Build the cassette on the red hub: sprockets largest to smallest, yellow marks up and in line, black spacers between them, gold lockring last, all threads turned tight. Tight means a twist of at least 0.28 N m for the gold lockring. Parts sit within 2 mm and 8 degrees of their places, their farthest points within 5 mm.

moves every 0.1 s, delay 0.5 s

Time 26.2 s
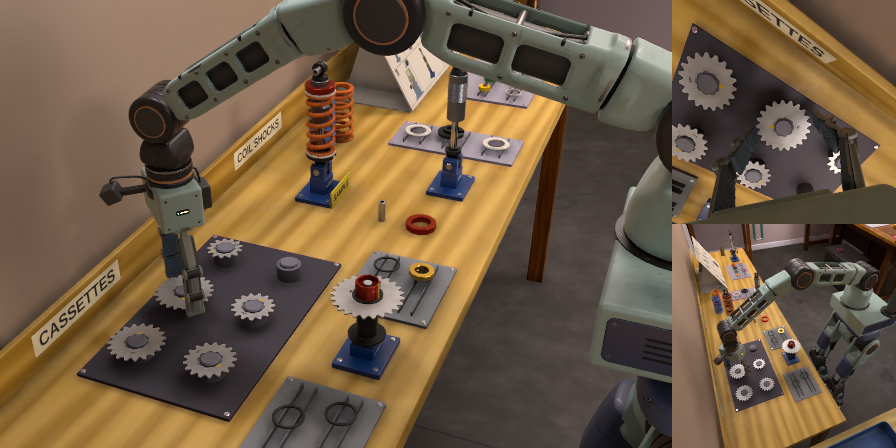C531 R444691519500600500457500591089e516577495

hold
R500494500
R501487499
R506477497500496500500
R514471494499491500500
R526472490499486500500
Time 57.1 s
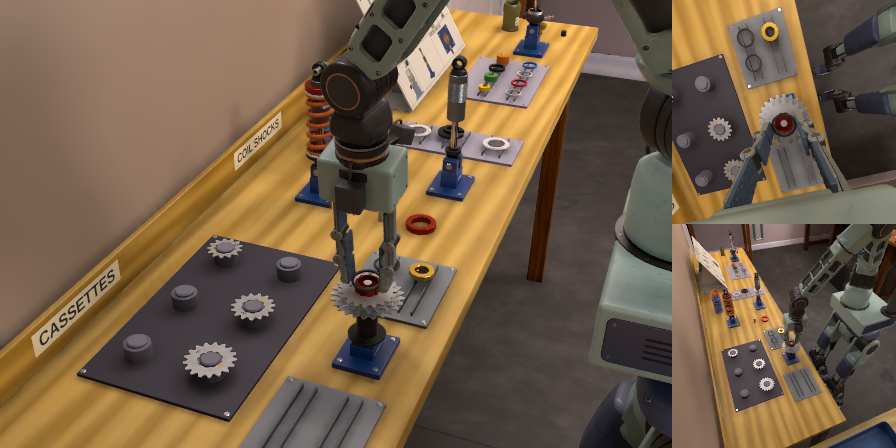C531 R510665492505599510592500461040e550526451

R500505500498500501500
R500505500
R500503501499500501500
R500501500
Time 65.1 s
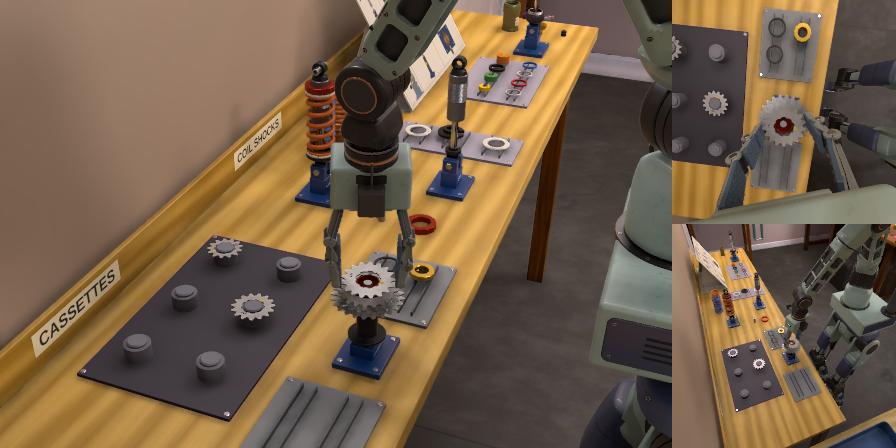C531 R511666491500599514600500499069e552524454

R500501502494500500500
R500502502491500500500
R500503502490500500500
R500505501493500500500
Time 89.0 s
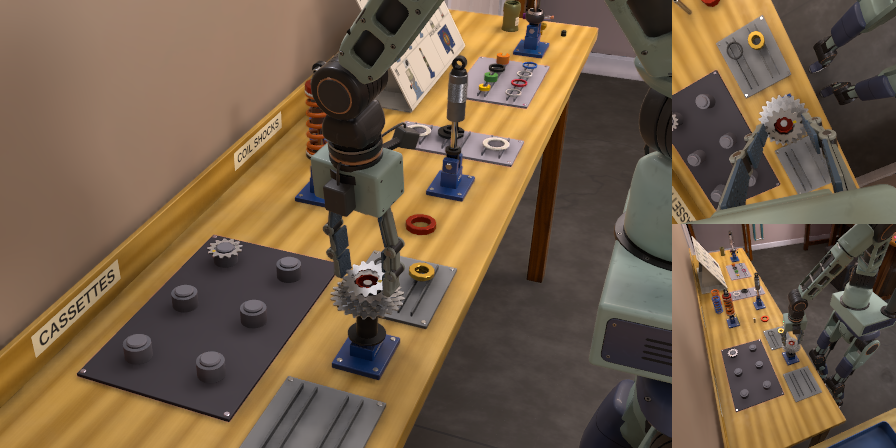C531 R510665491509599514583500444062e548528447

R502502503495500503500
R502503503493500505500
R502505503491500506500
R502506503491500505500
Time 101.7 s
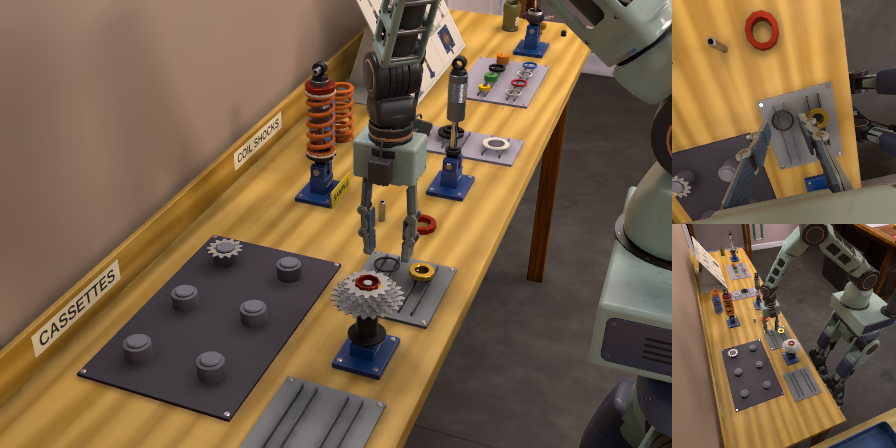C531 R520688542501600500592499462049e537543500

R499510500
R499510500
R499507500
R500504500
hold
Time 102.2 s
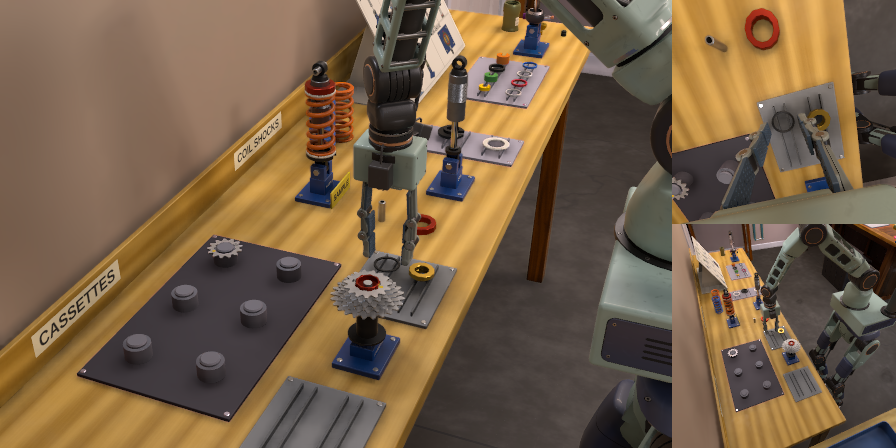C531 R520689542501600500592500462049e537544501

hold
R500500500500500500487
hold
hold
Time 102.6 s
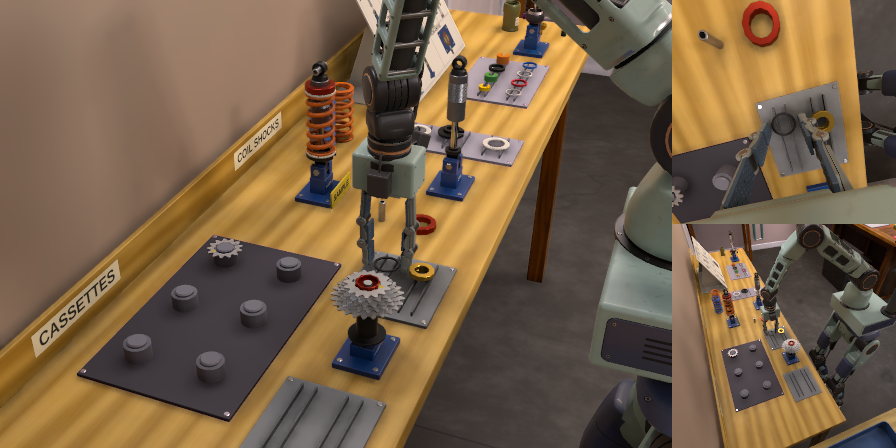C531 R519693542501600500592500462049e535546502

hold
hold
hold
hold
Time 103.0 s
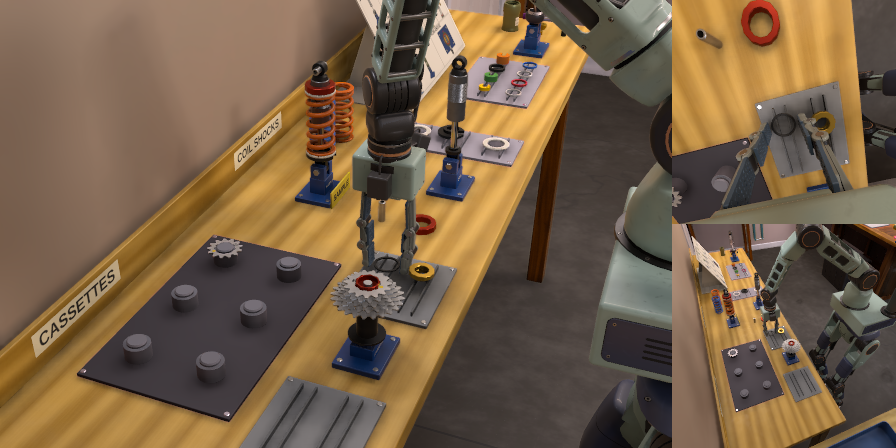C531 R519693542501600500592500462045e535546503

hold
R500494500
R500487500
R500478496500499500500
R498469489500497500500
R496464477500495500500
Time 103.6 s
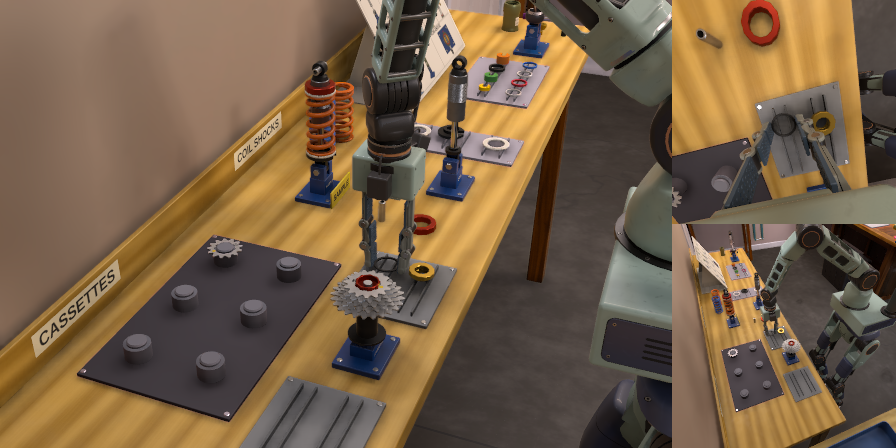C531 R519693542501600500592500462040e535546503

R494464467500493500500
R492464462500493499500
R492465459499493499500
R492470456499492499500
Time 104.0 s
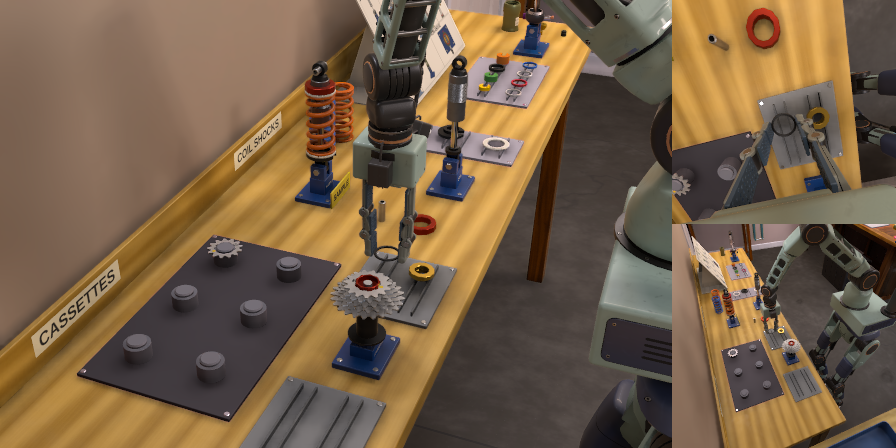C531 R519686541500600500593500463040e537542500

R491476454500492500500
R491484452500493500500
R491491451499493500500
R492498456499494499500
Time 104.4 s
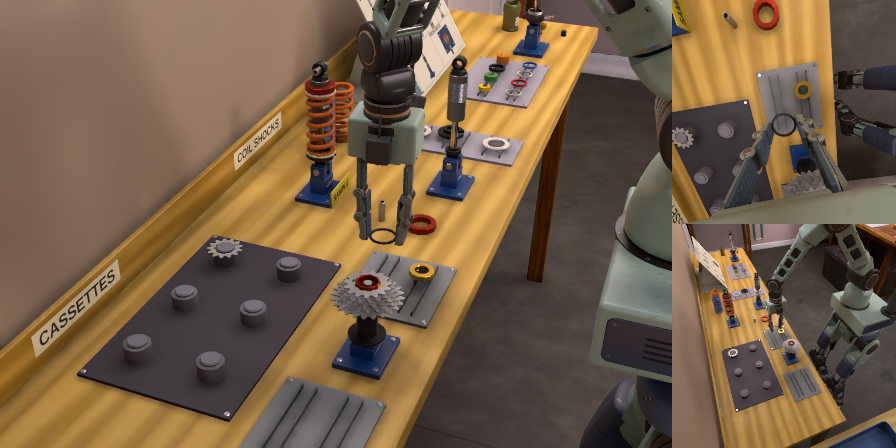C531 R516670527500600501596500472040e545530485

R493502465499496500500
R495507477499498500500
R497510489
R498508496
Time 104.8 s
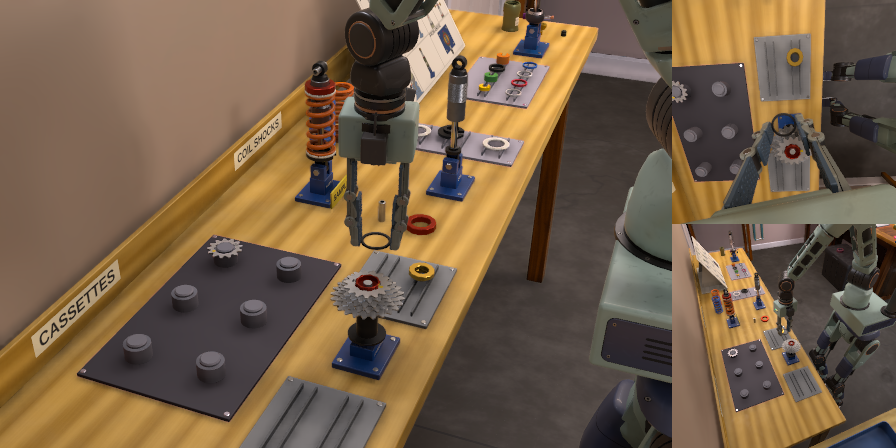C531 R513660506500600501599500484040e554522471

hold
hold
R500500500
hold
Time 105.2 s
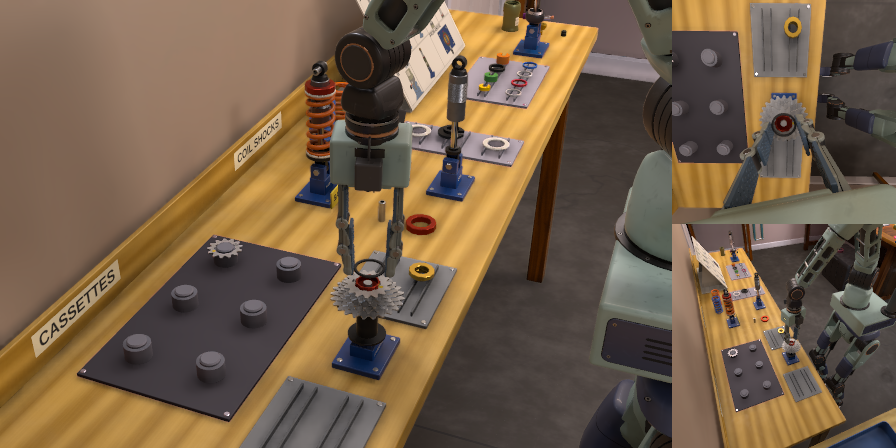C531 R511662493500600501599500489040e556521465

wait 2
R500501499502499500500
R500502498506499499500
R500503496510500499500
R499503497508500499500
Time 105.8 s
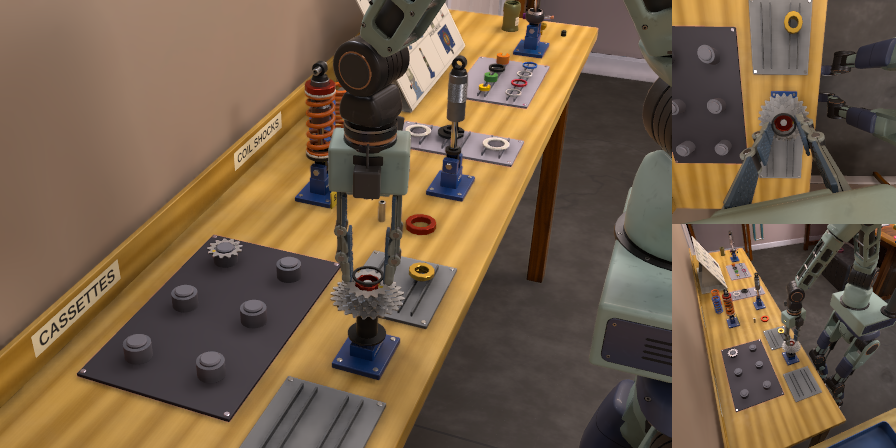C531 R511664492500600500599500489040e554522465

R499504498
R500503501
R500501502
R500501502
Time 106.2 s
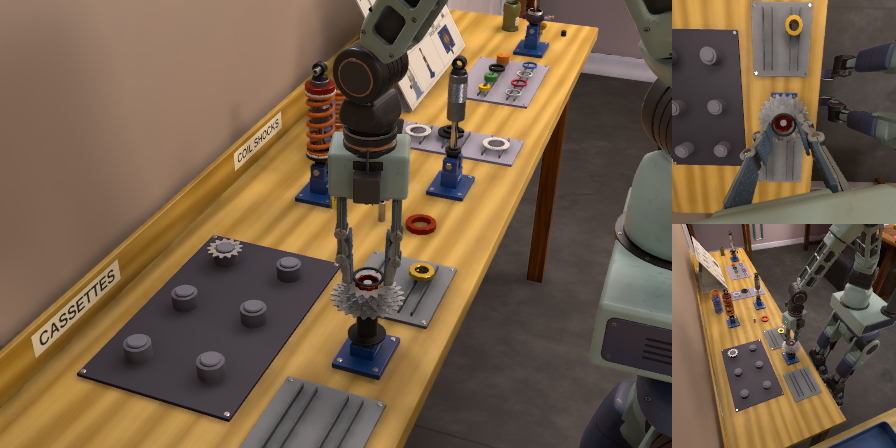C531 R511664492501600506599500490040e554522462

R500501502498500501500
R501502502495500501500
R501503502491500501500
R500503501492500501500
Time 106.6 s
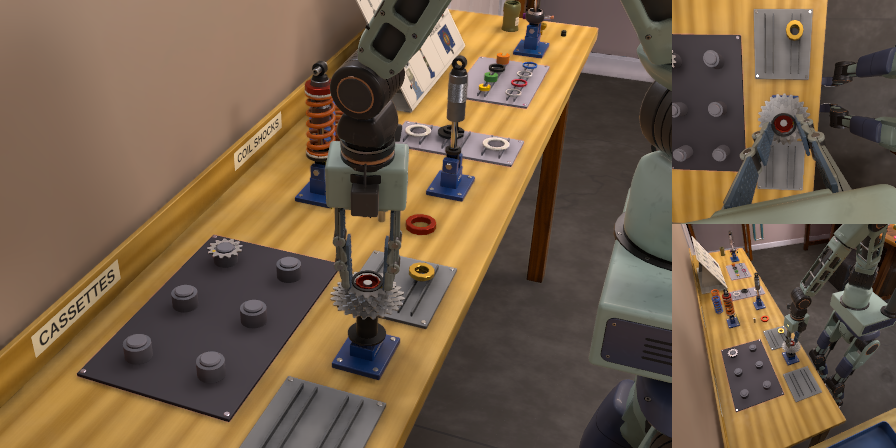C531 R511665491502599511599500490040e552524457

hold
hold
R500500500500500500500
hold
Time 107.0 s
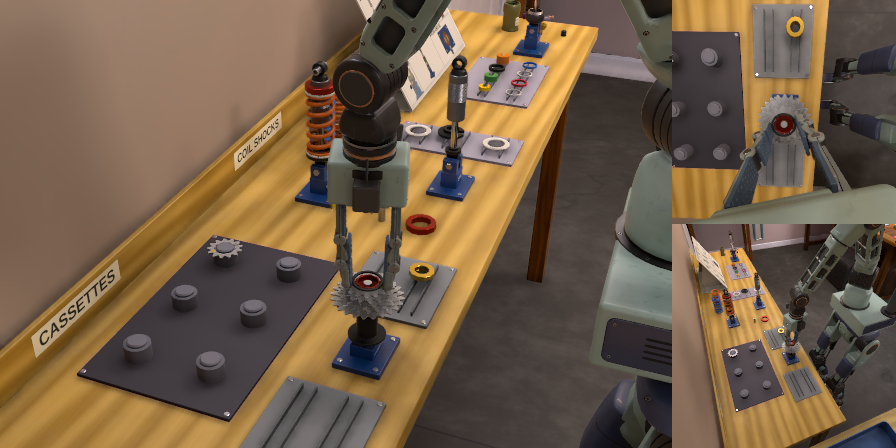C531 R511666492500600506599500490040e552523460

hold
hold
hold
R500500500500500500510
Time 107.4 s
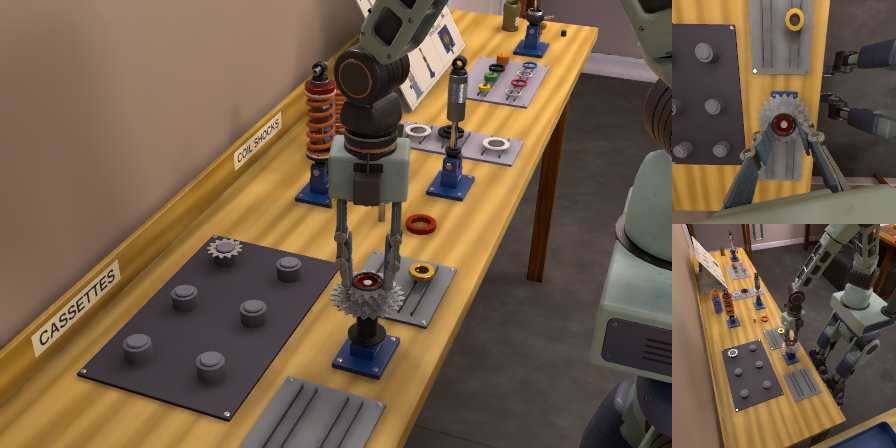C531 R510666492500600500599500489040e552523466

R500500500500500500508
hold
hold
R500498500500500500517
R500494500
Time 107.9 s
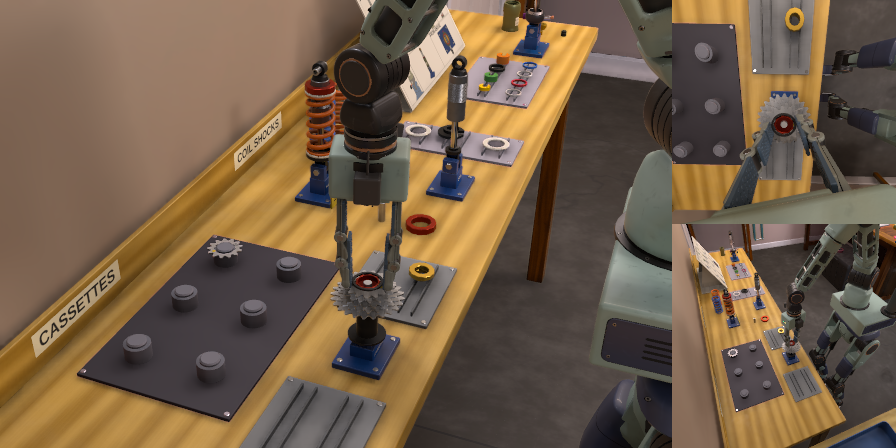C531 R510666492500600500599500489040e552523466

R495489505
R486486515501498500500
R477489524500496499500
R470497532500495499500
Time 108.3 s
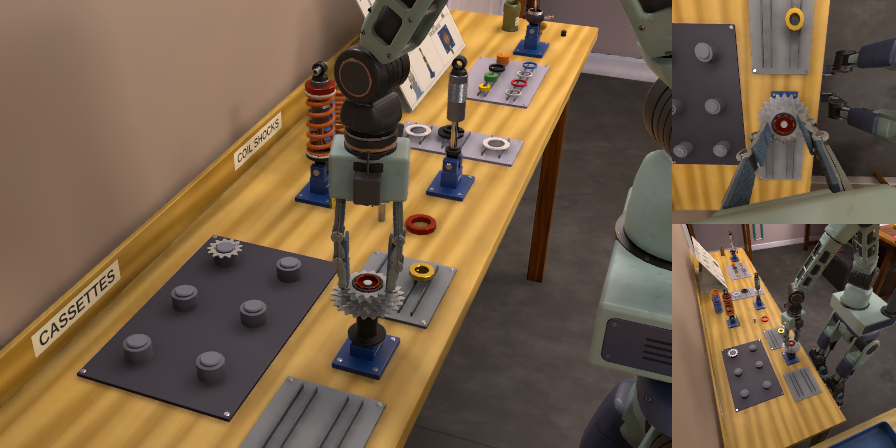C531 R511666492500600500599500489048e552523466

R466504536500494500500
R466508536500494501500
R467509536500494501500
R467511536501493500500
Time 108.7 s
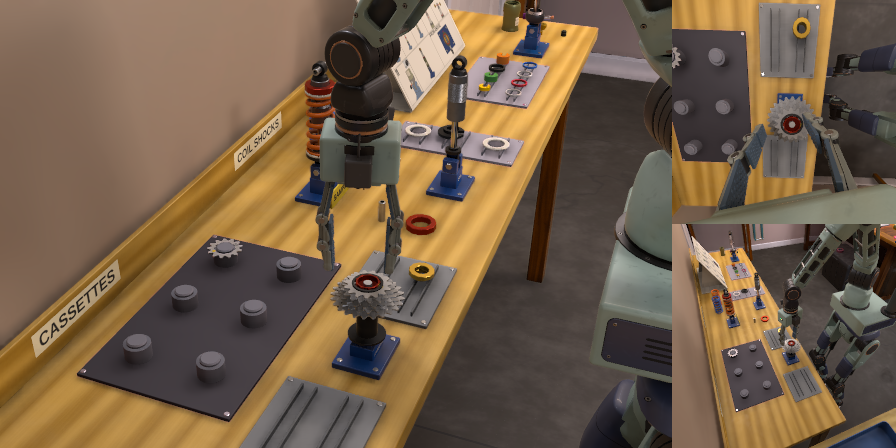C531 R506661496500600501600500492065e554522466

R467514536501493500500
R467515535500494501500
R467515535500494501500
R467515535501493501500
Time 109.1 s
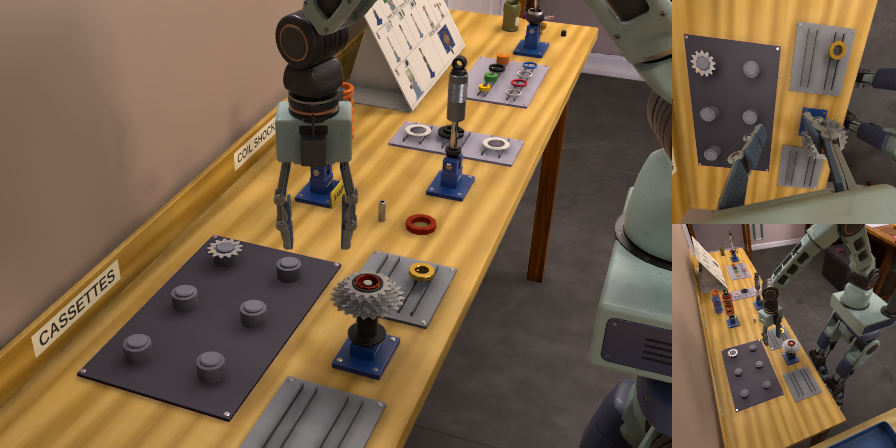C531 R492663512500600500600500500065e543529473

R467515534501493501500
R466515534500494501500
R469517532500494501500
R475520526501495501500
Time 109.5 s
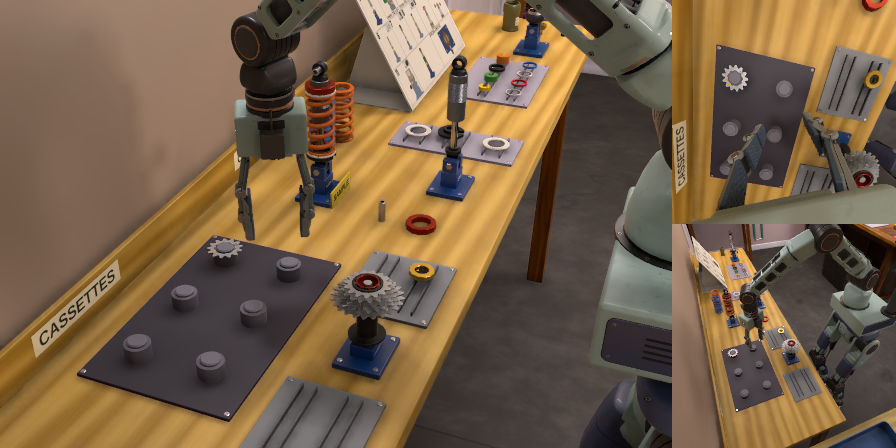C531 R477669527501600500599499510065e531542483

R483521517501497502500
R491519508501498502500
R497514503
R499507501
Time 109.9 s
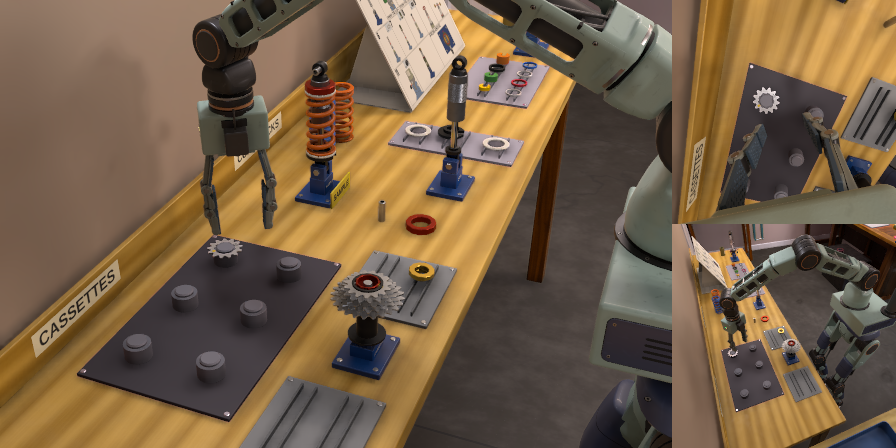C531 R462675542501600500598499520065e523559494

hold
hold
hold
hold
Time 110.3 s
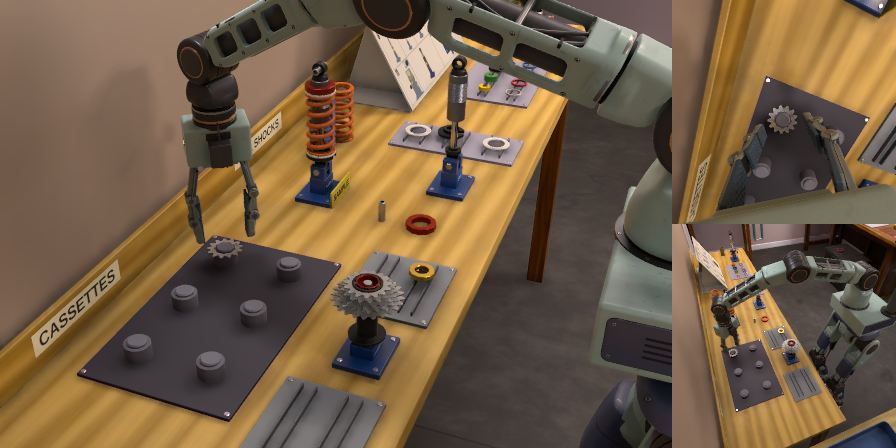C531 R456684548500600500597500525065e519574501

R499505499
R499510499
R499512500
R500509501
hold
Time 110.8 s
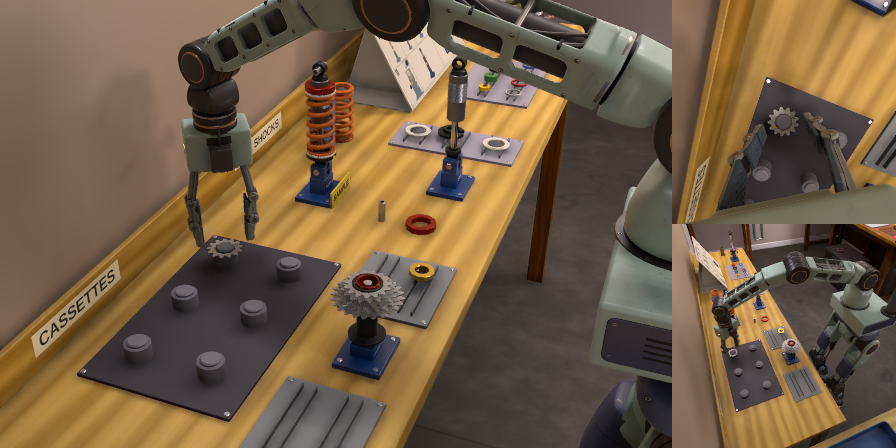C531 R456685548500600501597500525065e519575502

hold
R500500499500500500483
hold
R499500500
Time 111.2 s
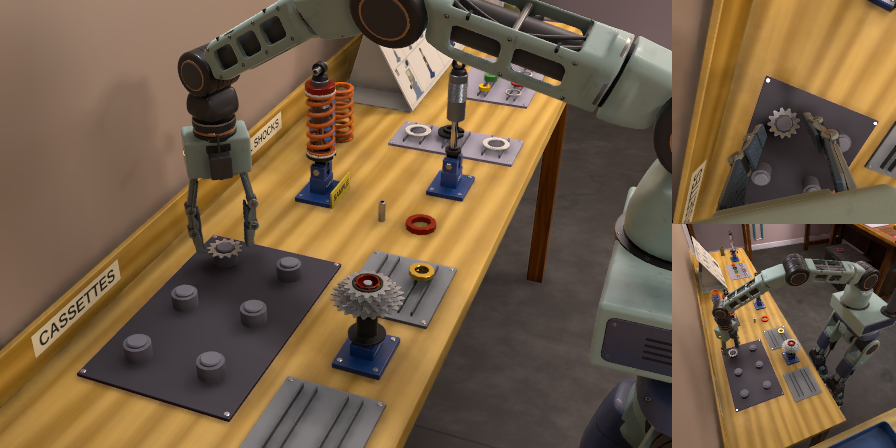C531 R455689548500600501597500525065e518578502

hold
hold
hold
hold
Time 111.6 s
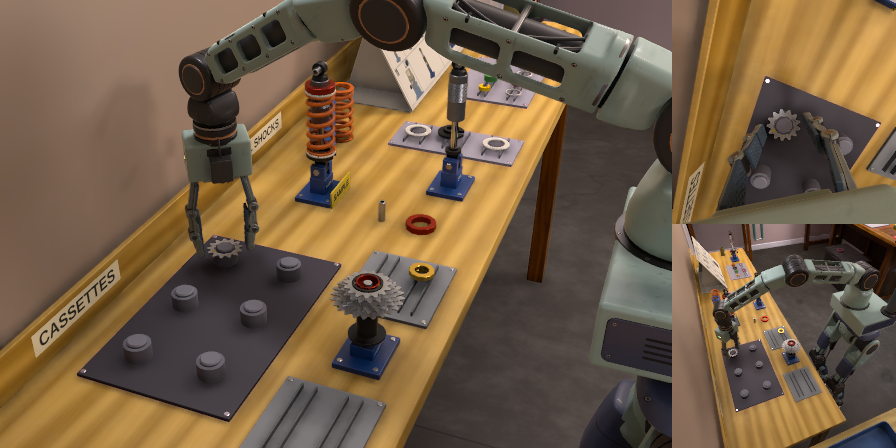C531 R456690548500600501597500525065e518578502

hold
R500495500
R501489499500499500500
R504479496500494500500
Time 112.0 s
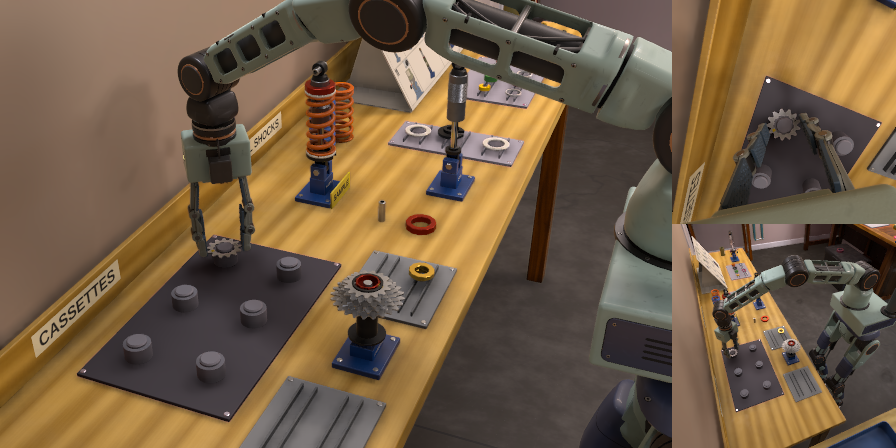C531 R455690548500600501597500525054e518578502

R508473492500487500500
R515475484500478499500
R522481477499471499500
R525484474499468499500
R527484473500467499500
